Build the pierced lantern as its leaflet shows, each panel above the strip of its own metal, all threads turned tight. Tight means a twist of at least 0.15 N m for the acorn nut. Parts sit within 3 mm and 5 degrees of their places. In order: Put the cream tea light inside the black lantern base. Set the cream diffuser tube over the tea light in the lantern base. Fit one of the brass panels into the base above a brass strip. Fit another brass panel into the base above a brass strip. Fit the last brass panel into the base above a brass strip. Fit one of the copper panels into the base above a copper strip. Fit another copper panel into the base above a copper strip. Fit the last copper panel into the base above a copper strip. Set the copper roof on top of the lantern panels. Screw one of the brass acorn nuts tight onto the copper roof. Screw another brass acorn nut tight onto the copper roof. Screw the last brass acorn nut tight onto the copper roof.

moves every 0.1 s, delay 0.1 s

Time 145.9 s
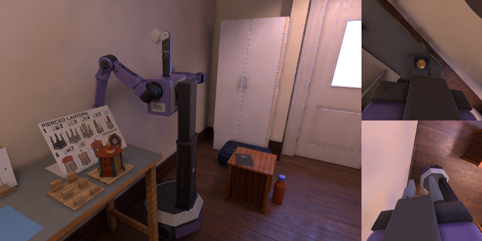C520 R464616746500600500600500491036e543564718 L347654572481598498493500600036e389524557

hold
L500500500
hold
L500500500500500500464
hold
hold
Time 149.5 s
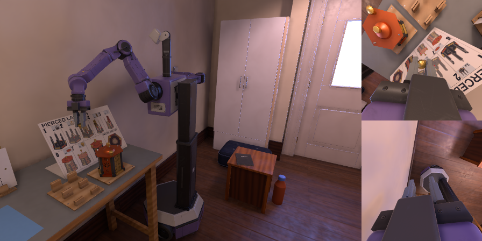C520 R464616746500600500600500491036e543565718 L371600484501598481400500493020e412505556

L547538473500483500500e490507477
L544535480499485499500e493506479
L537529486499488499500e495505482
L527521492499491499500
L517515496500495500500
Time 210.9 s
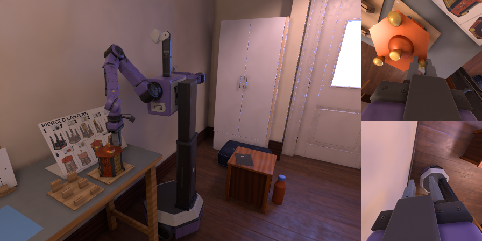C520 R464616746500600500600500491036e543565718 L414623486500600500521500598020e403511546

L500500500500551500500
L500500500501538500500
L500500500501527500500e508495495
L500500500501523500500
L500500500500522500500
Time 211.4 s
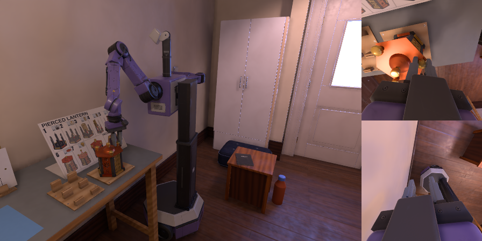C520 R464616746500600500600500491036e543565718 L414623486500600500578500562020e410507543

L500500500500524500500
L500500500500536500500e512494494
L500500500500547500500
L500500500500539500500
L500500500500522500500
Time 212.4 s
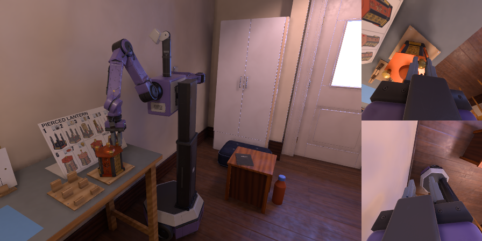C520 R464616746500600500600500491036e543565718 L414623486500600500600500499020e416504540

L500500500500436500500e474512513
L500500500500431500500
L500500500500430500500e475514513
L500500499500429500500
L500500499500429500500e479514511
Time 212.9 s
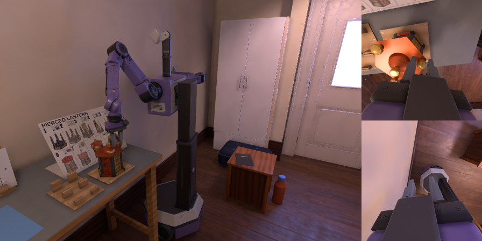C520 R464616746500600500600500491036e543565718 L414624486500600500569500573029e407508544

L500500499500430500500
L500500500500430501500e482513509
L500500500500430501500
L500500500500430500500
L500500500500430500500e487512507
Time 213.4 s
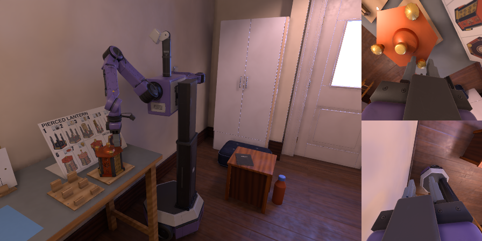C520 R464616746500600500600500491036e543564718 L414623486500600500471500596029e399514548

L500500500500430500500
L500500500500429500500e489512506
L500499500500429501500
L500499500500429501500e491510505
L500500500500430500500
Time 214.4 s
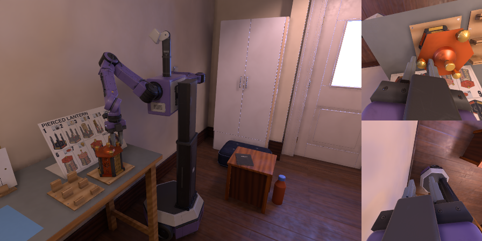C520 R464616746500600500600500491036e543564718 L414623486501600500430500428029e391522552

L500500500500430500500
L500500500500430500500e495507502
L500500500500430500500
L500500500500429500500e496506502
L500500500500429500500
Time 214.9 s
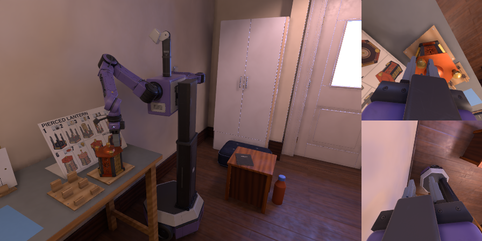C520 R464616746500600500600500491036e543565718 L414623486500600500527500404029e389524553

L500500500499433500500e497505502
L500500500499453500500
L500500500500475500500
hold
hold
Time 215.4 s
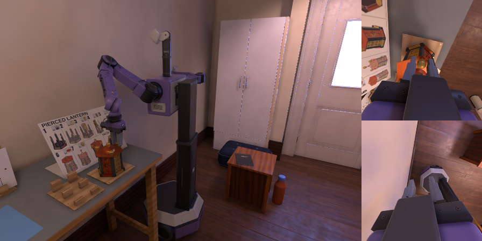C520 R464616746500600500600500491036e543565718 L414623486500600500589500454029e388526554

hold
hold
L500500500500523500471
L500500500500546500500e501499500
L500500500500563500500
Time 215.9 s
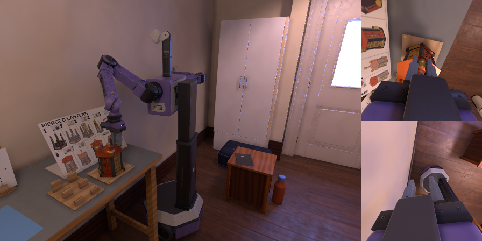C520 R464616746500600500600500491036e543565718 L414623486500600500583500445021e388525553

L500500500500568500500e501498500
L500500500500569500500
L500500500500569500500e502497499
L500500500500569500500
L500500500500569500500e504496499
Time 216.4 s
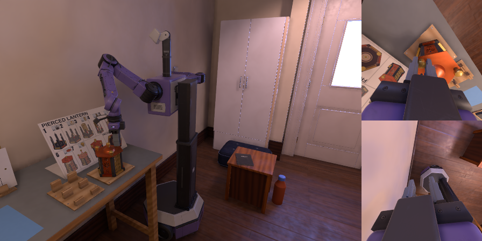C520 R464616746500600500600500491036e543564718 L414623486500600500509500400020e389524553

L500500500500569500500
L500500500500569500500e504495498
L500500500500569500500
L500500500500569500500e505494497
L500500500500569500500
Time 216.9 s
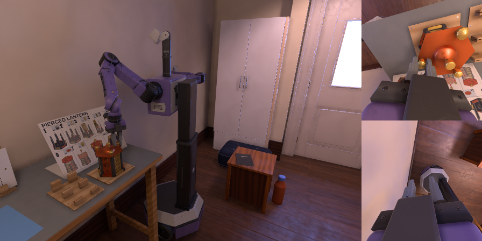C520 R464616746500600500600500491036e543564718 L414623486500600499414500448020e391522552

L500500500500569500500e506494497
L500500500500569500500
L500500500500569500500e508493496
L500500500500569500500
L500500500500569500500e509491494
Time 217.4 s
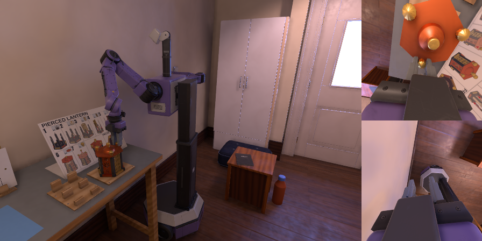C520 R464616746500600500600500491036e543565718 L414624486500600499411500546020e394518551

L500500500500569500500
L500500500500569500500
L500500500500569500500e513489493
L500500500500569500500
L500500500500569500500
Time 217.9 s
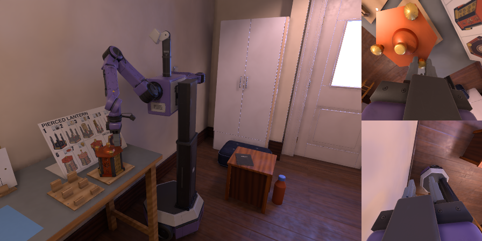C520 R464616746500600500600500491036e543564718 L414624486499600500493500600020e399514548

L500500500500569500500e517488491
L500500500500569500500
L500500500500569500500e519488490
L500500500500569500500
L500500500500566500500e521489489
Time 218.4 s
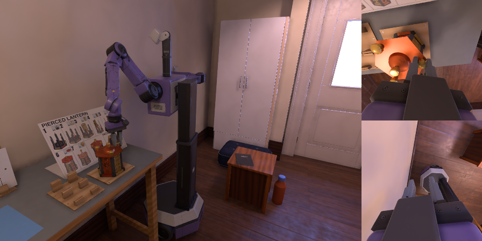C520 R464616746500600500600500491036e543565718 L414624486500600500581500558020e407509544

L500500500500547500500
hold
hold
hold
hold
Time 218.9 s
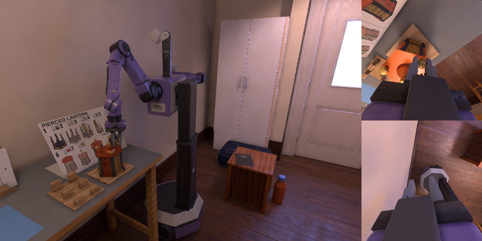C520 R464616746500600500600500491036e543565718 L414624486500600500599500511020e412506542

L500500500500477500510
L500500500500454500509e484508508
L500500500500436500500
L500500500500431500500e477514512
L500500500500430501500
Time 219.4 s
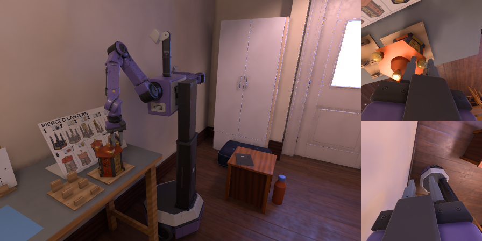C520 R464616746500600500600500491036e543565718 L414624486500600500587500550029e409508543

L500500500500430501500e479515511
L500500500500430501500
L500500500501430500500
L500500500501430500500e484513507
L500500499500430500500
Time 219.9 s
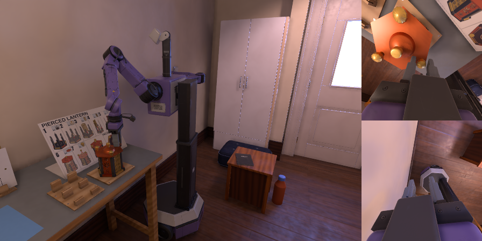C520 R464616746500600500600500491036e543565718 L414624486500600500491500600029e400513548

L500500499500429500500
L500500500500429500500e488511506
L500500500500429500500
L500500500500430500500e489511506
L500500500500430500500
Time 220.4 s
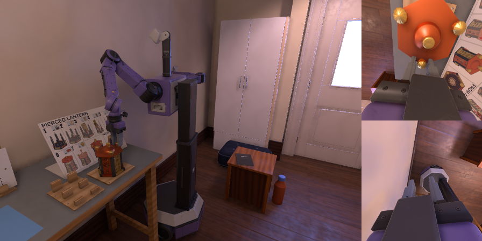C520 R464616746500600500600500491036e543565718 L414624486500600499409500542029e394518550

L500500500500430500500e492509504
L500500500500430501500
L500500500500429501500e493508503
L500500500500429500500
L500500500500429500500
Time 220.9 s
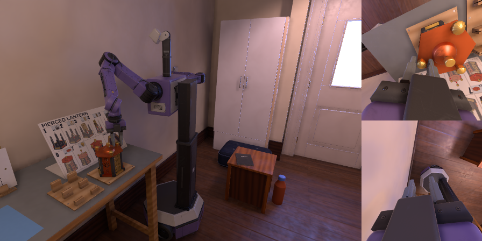C520 R464616746500600500600500491036e543565718 L414624486500600500418500443029e391522552

L500500500500430500500e495506502
L500500500500430500500
L500500500500430500500e495506502
L500500500500429500500
L500500500500429500500e496505502
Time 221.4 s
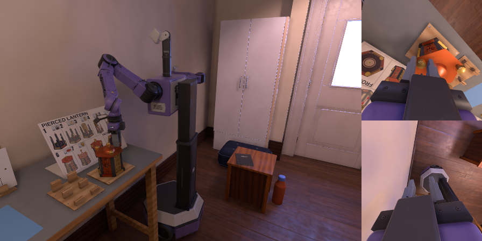C520 R464616746500600500600500491036e543564718 L414624486500600500508500400029e389524553

L500500500500430500500
L500500500500430500500e497505502
L500500500500434500500
L500500500500452500500
hold
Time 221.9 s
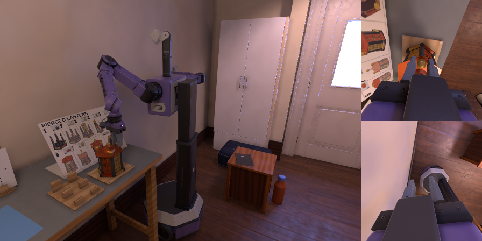C520 R464616746500600500600500491036e543565718 L414624486500600501589500454029e388526553

hold
hold
hold
L500500500500523500471e499501501
L500500500500546500500
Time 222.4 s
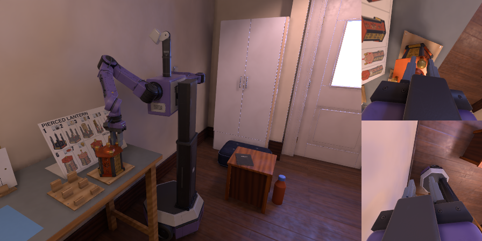C520 R464616746500600500600500491036e543565718 L414624486500600501594500466027e388526553

L500500500500563500500e500499500
L500500500500568500500
L500500500500569500500e501498500
L500500500500570500500
L500500500500570500500e503497500
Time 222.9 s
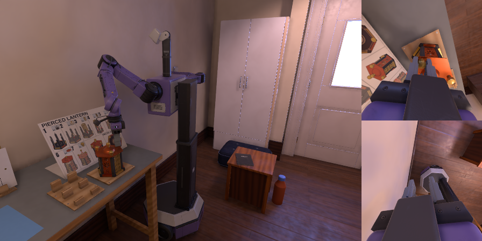C520 R464616746500600500600500491036e543565718 L414624486500600501540500408020e389525553

L500500500500570500500
L500500500500570500500e503496499
L500500500500570500500
L500500500500569500500e504495498
L500500500500569500500
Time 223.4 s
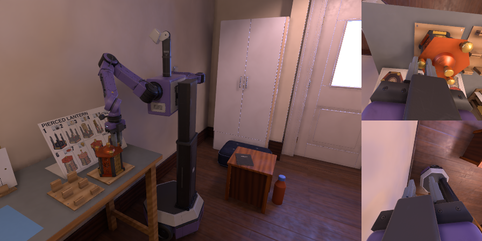C520 R464616746500600500600500491036e543565718 L414624486501600500433500425020e390523552

L500500500500570500500e505494498
L500500500500570500500
L500500500500570500500e506494496
L500500500500570500500
L500500500500570500500e507493495
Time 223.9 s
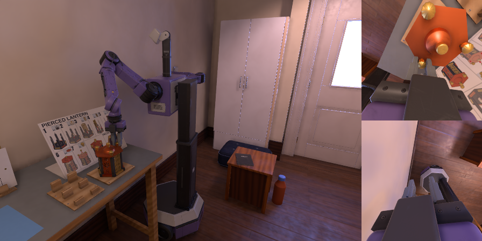C520 R464616746500600500600500491036e543564718 L414624486500600499402500518020e393520551

L500500500501570500500
L500500500501569500500e509492494
L500500500500569500500
L500500500500569500500e511490494
L500500500500569500500
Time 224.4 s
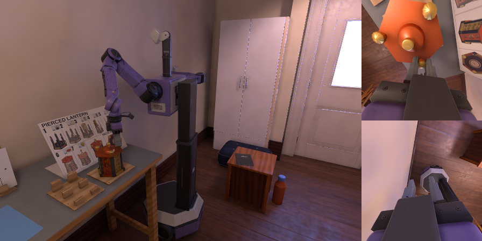C520 R464616746500600500600500491036e543565718 L414624486500600500465500594020e397516549

L500500500500564500500e512490493
L500500500500557500500
L500500500500549500500
L500500500500542500500e510493494
L500500500500531500500
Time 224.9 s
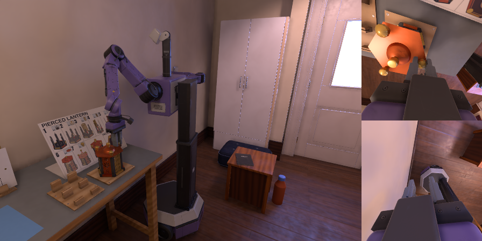C520 R464616746500600500600500491036e543565718 L414624486500600500542500591020e402512547

L500500500500520500500
L500500500500512500500
L500500500500510500500
L500500500500509500500
L500500500500509500500
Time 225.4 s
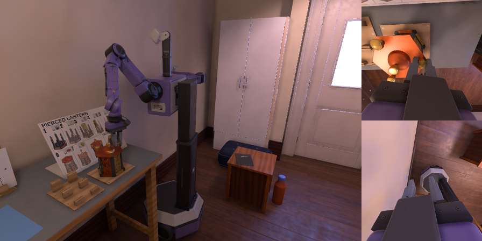C520 R464616746500600500600500491036e543565718 L414624486499600500569500572020e404510545

hold
hold
hold
hold
L500500500500501500516
hold
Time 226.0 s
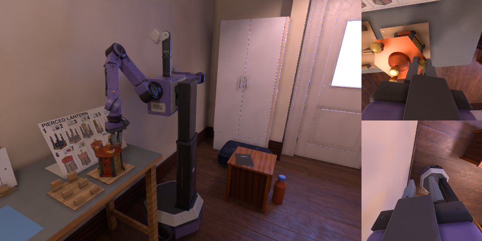C520 R464616746500600500600500491036e543565718 L414624486500600500574500568020e405510545

hold
hold
L500494500
L500484500
L501469499e504495522
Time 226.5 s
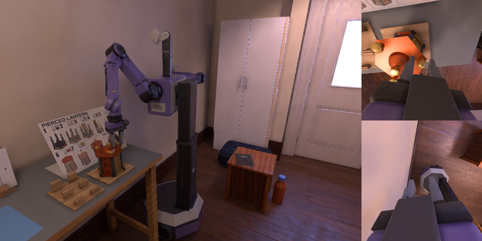C520 R464616746500600500600500491036e543565718 L414623486500600500574500567036e405509545

L504454497e508494529
L514450490e510493520
L528457479e513493501
L541469469e513493479
L549480461e513495465
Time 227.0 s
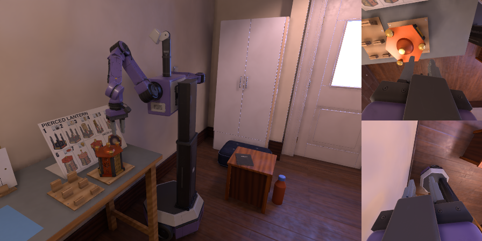C520 R464617746500600500600500491036e543565718 L419605482499600499574501567036e409507553

L549486460e513497460
L546490464
L538492471500500499500
L529494479
L519497486
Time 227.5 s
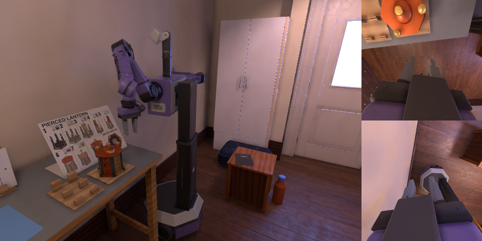C520 R464616746500600500600500491036e543565718 L439599468499600500574500567036e415505539

hold
L503500497
hold
hold
hold
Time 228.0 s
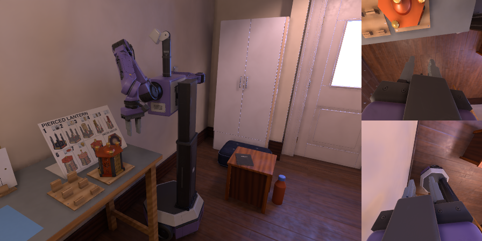C520 R464616746500600500600500491036e543565718 L442599465500600500574500567036e417505535

hold
hold
hold
hold
hold
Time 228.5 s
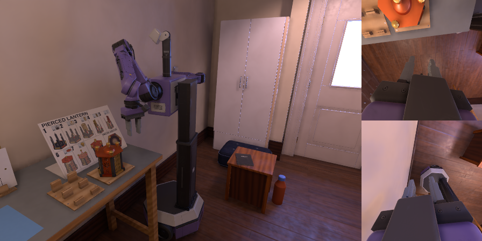C520 R464616746500600500600500491036e543565718 L442599465500600500574500567036e417505535

hold
hold
hold
hold
hold
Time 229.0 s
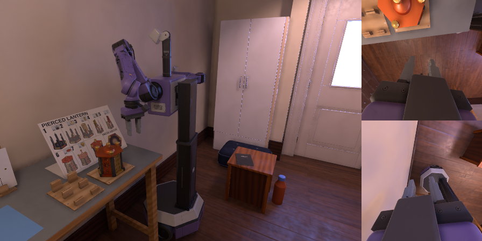C520 R464616746500600500600500491036e543565718 L442599465500600500574500567036e417505535

done
